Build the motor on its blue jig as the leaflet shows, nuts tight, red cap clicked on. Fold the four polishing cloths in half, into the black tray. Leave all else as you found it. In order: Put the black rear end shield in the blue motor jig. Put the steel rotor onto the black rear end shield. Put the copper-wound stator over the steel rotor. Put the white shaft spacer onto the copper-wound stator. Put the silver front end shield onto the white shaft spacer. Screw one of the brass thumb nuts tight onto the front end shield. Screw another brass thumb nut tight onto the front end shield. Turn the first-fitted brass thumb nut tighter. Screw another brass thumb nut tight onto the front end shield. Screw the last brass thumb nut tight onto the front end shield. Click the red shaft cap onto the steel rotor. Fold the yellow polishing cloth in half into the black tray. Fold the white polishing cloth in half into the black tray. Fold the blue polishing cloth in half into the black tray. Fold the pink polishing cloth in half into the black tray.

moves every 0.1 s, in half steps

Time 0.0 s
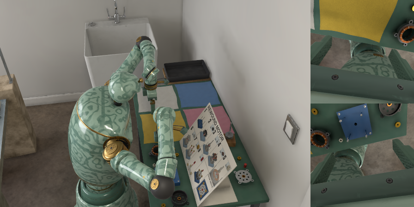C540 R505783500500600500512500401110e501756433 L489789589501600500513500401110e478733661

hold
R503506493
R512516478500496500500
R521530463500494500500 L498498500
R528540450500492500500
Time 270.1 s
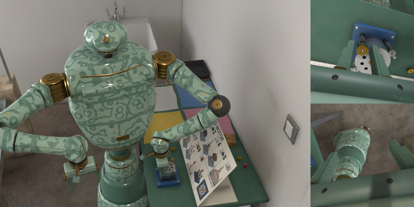C540 R424771446500600500406500467097e353700450 L501814496501600500483500599031e560721506

L500498500500500500497
hold
L500500500500500500497
hold
L500500502500500500497
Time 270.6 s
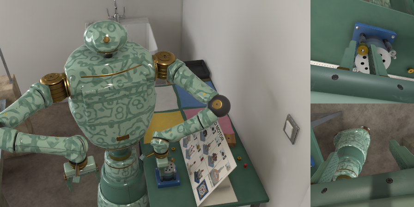C540 R424771446500600500406500467097e353700450 L501814495501600500483500598025e560720506

hold
L500500500500500500497
hold
L500498500500500500497
hold
L500498500500500500497
L500498500500500500497
L500498500500500500497
L500498500500500500497
L500498500500500500497
L500498500500500500497
L500498500500500500497
L500498500500500500497
L500498500500500500497
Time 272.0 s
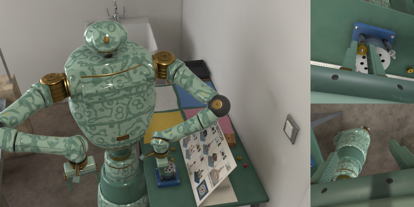C540 R424771446500600500406500467097e353700450 L501814496501600501483500598019e560720506

L500498500500510500497
L500498500500540500497
L500500500500568502500
L500500500500578502500
L502500500500580500500
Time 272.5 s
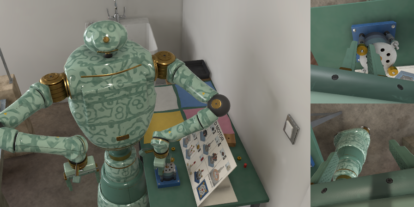C540 R424771446500600500406500467097e353700450 L501814496501600501524499597020e559719505

L502500500500582500500
L500498502500576502500
L500498502500554502500
L500498502500536500500
L500500500500528500500
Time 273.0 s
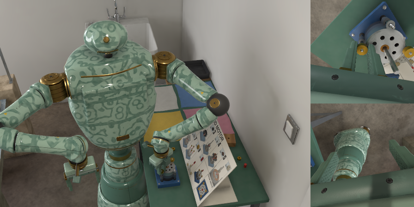C540 R424771446500600500406500467097e353700450 L501814496501600500573499569020e558716502

L500500500502528500500
L500500500502542500500
L502498502500564502500
L502498502500576502500
L502498502500578500500
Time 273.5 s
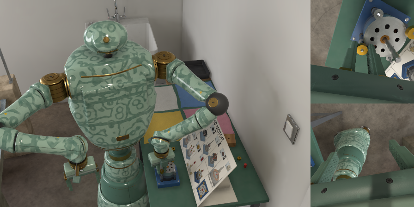C540 R424771446500600500406500467097e353700450 L501814496501600501596499528020e556713501

L502500500500582500500
L500500500502582502500
L500498500502580502500
L500498500500580502500
L502498500500582502500
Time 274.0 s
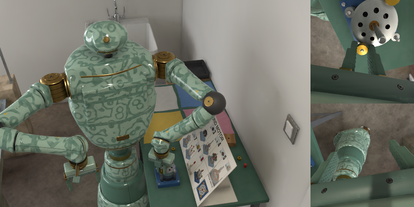C540 R424771446500600500406500467097e353700450 L501814496501600501589500455020e552709497

L502498500500580500500
L502500500500580500500
L500500500502580502500
L500498500502580502500
L500498502500570502500
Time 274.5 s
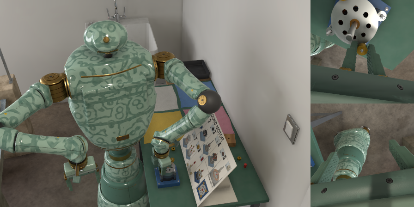C540 R424771446500600500406500467097e353700450 L501814496501600501535501406020e547703492

L498498502500542500500
hold
hold
L500500502500500500511
hold
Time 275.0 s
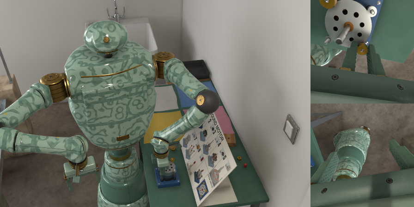C540 R424771446500600500406500467097e353700450 L501814496502600501517501401020e545703492

hold
L500498500
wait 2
L500500500500498500500
L500500500500464500500
L500500502498416498500
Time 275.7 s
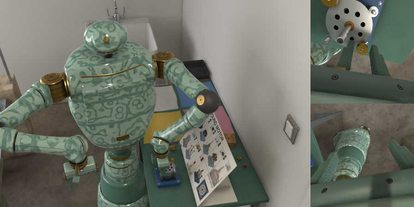C540 R424771446500600500406500467097e353700450 L501814496502600501527501404031e546703492

L500500502498388498500
L498498500498380498500
L498498500498380498500
L498500500498378498500
L500500500498380498500
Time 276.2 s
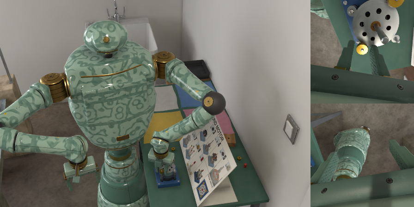C540 R424771446500600500406500467097e353700450 L501814496502600501598499479031e553710497

L500500502500380498500
L500500502500380498500
L500500500498380498500
L498498500498380498500
L498500502498380498500
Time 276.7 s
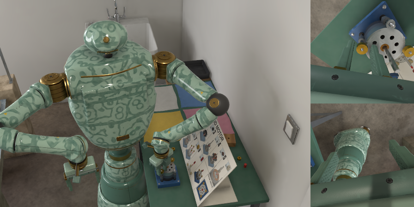C540 R424771446500600500406500467097e353700450 L501814496501600502562498579031e558716503

L500500502498380498500
L500500500498382498500
L500500500500414498500
L500500500500462500500
hold
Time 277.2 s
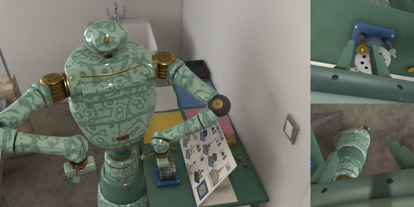C540 R424771446500600500406500467097e353700450 L501814496501600501483499599031e560720506

L498498500
hold
hold
L500500500500500500497
L500500502500500500497
hold
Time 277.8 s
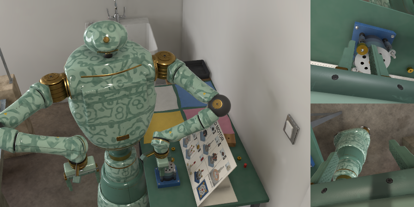C540 R424771446500600500406500467097e353700450 L501814496501600501483499599028e560720506

L500500500500500500497
hold
L500498500500500500497
hold
L500500502500500500497
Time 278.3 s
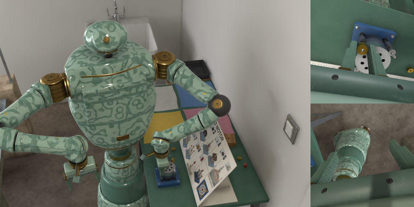C540 R424771446500600500406500467097e353700450 L501814496501600501483499599020e560720506

L500500502
L500500500500500500497
hold
L500500500500500500497
L500500500500500500497
L500500500500500500497
L500500500500500500497
L500500500500500500497
L500500500500500500497
L500500500500500500497
L500500500500500500497
L500500500500510500497
L500500500500540500497
L500500500500568500500
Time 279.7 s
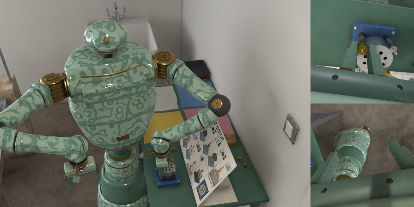C540 R424771446500600500406500467097e353700450 L501814496501600501502499600020e560720506

L500500500500580502500
L502500500500582502500
L502500502502580502500
L500500502502580500500
L500498502500580500500
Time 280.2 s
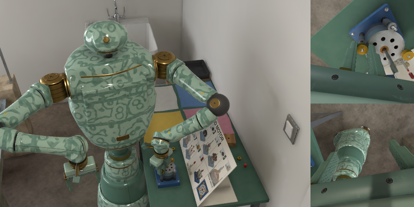C540 R424771446500600500406500467097e353700450 L501814496501600502570498572020e558716503

L500498502500580502500
L500498502502580502500
L502500500502582500500
L502500500500582500500
L502500500500582502500
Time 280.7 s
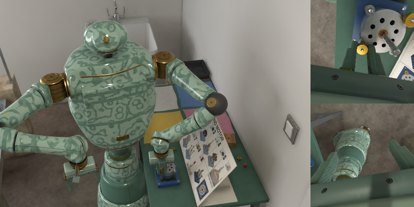C540 R424771446500600500406500467097e353700450 L501814496501600501600499505020e555712499

L502498502500580502500
L502498502500580500500
L500498500500580500500
L500498500502582500500
L500498500502580500500
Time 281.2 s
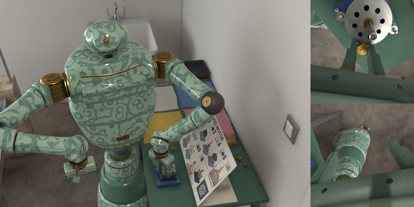C540 R424771446500600500406500467097e353700450 L501814496502600501576499436020e551708496

L500498500502580502500
L500500500500580502500
L500500502500580502500
L500498502502572502500
L500498502502542500500
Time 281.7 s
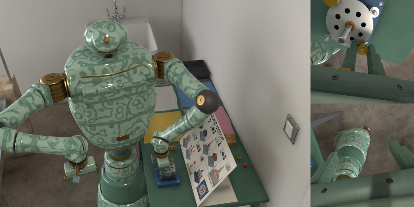C540 R424771446500600500406500467097e353700450 L501814496502600501519501402020e546703492

hold
hold
L500500502500500500511
hold
hold
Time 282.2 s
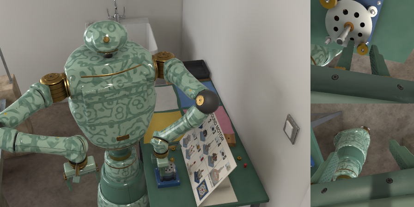C540 R424771446500600500406500467097e353700450 L501814496502600501516500401031e545703491

L500498500
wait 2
L500500500500498500500
L500500500500464500500
L500500500498416498500
L500500502498388498500
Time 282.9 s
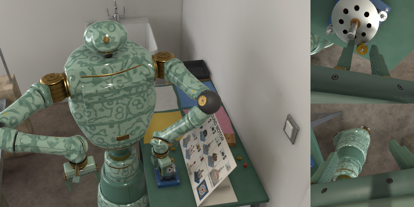C540 R424771446500600500406500467097e353700450 L501814496503600501554500416031e547705493

L500498502498380498500
L500498502498380498500
L498500500498380498500
L498500500498380498500
L498500500500378498500
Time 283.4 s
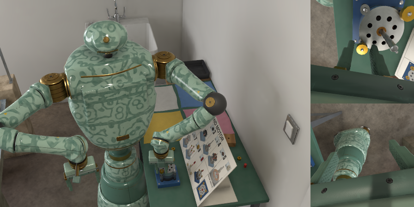C540 R424771446500600500406500467097e353700450 L501814496502600502599498512031e554711498

L500500500500378498500
L500500500498380498500
L498498502498382498500
L498500502498380498500
L500500500498380498500
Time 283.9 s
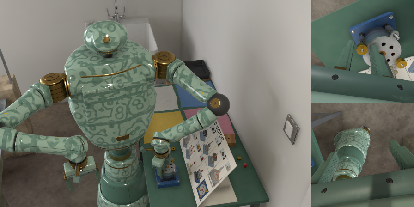C540 R424771446500600500406500467097e353700450 L501814496501600502533498594031e559717503

L500500500498382498500
L500500502500414498500
L498498502500464500500
L498498500
L500500500500500500500
hold
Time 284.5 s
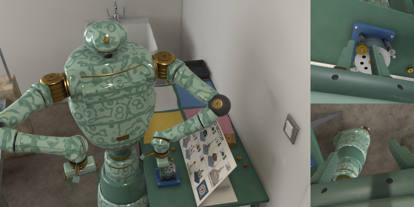C540 R424771446500600500406500467097e353700450 L501814496500600501483499599031e560720506

hold
L500498500500500500497
hold
L500500500500500500497
hold
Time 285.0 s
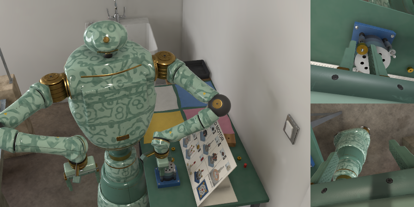C540 R424771446500600500406500467097e353700450 L501814496500600501483499599025e560720506

L500500502500500500497
hold
L500498500500500500497
hold
L500498500500500500497
hold
L500498500500500500497
L500498500500500500497
L500498500500500500497
L500498500500500500497
L500498500500500500497
L500498500500500500497
L500498500500500500497
L500498500500500500497
L500498500500500500497
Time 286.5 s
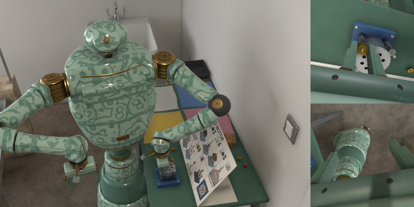C540 R424771446500600500406500467097e353700450 L501814496500600501483499599020e560720506

L500498500500510500497
L500498502500538500497
L500498502500564502500
L500500502500576502500
L500500500500576500497
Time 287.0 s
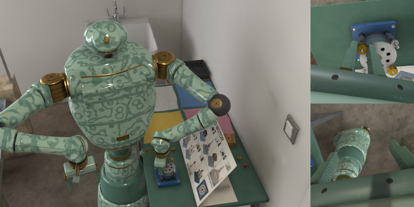C540 R424771446500600500406500467097e353700450 L501814496500600501523499597020e560718505

L500500500502576500500
L500500500502576502500
L500498500500576502500
L500498502500576502500
L500500502500578500500
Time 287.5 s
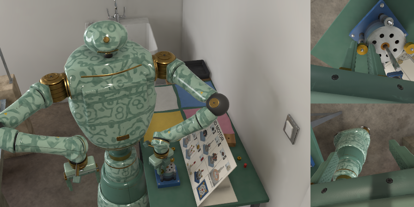C540 R424771446500600500406500467097e353700450 L501814496501600502581498559020e557715502

L502500502500576500500
L502500500502576502500
L502498500502568500500
L500498500500538500500
hold
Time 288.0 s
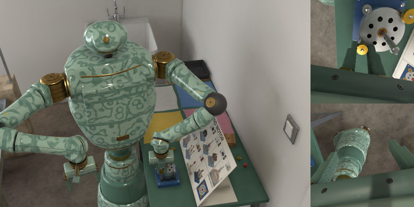C540 R424771446500600500406500467097e353700450 L501814496502600502600498504020e554712499

hold
L500498502500500500511
hold
hold
hold
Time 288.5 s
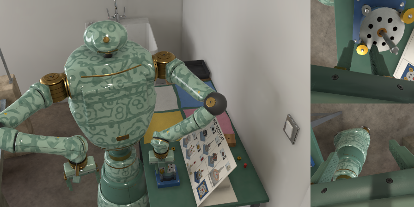C540 R424771446500600500406500467097e353700450 L501814496502600502600498503031e555711499

L500500500500492500494e509508508
L500500500500484500500e515516515
L500500500498476502500e520524522
L500500500498470502500e522528526
L500500500500468502500e521532530
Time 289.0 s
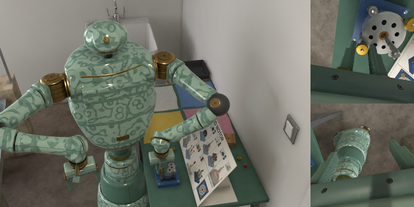C540 R424771446500600500406500467097e353701450 L501814496500600501597499523025e558716503

L500500498498470500500e519532528
L500500500498476500500
L500500500500482502500
hold
L500500500500498500500
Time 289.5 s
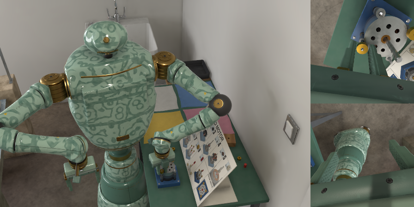C540 R424771446500600500406500467097e353701450 L501814496499600501592500539025e561720507

hold
hold
L500498502500500500475
hold
hold
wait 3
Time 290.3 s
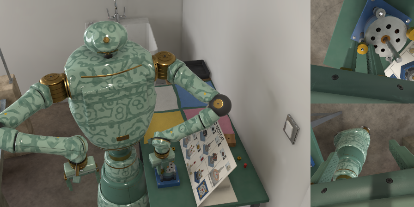C540 R424771446500600500406500467097e353701450 L501814496500600501592500539019e561720507

L500500500500512500500
L498500500498522500500e503508507
L498500500498526500500e506516513
L500500500500528500500
L500500500500498500500
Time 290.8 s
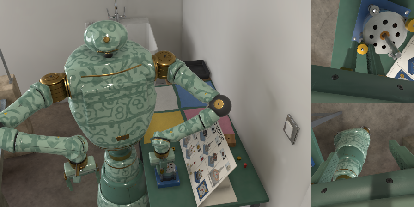C540 R424771446500600500406500467097e353700450 L501814496500600501598500522019e562722508

hold
hold
hold
hold
L500500500500504500500
L500500500500510500500
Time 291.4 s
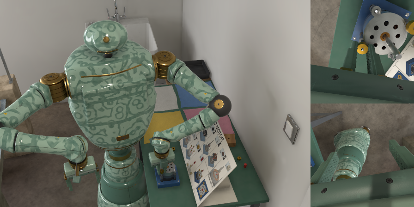C540 R424771446500600500406500467097e353700450 L501814496500600501596500526019e562722509

L500500500500514500500
L500500500500514500500
L500500502500510500500
L500500502500508500500
hold
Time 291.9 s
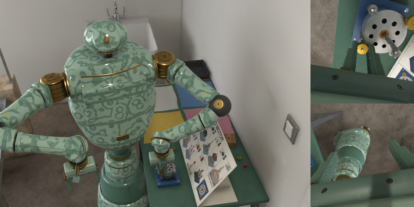C540 R424771446500600500406500467097e353700450 L501814496500600501598499518019e562722508

L500500500500506500500
hold
L500500500500506500500
L500500500500506500500
L500500502500506500500
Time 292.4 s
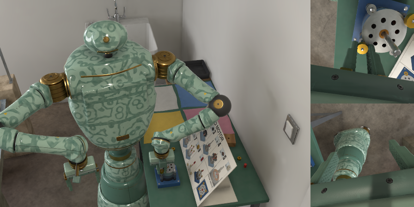C540 R424771446500600500406500467097e353700450 L501814496500600501599499515019e561722508

L500500502498506502500
L500500502500506502500
L500500502500506500500
L500500500500506500500
L500500500500510500500
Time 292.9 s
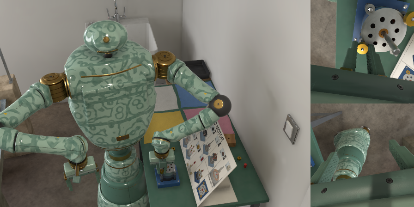C540 R424771446500600500406500467097e353700450 L501814496500600500599500510019e561722508

L500500500500512500500
L500500500500510500500
L500500502500508500500
hold
L500500502500506500500
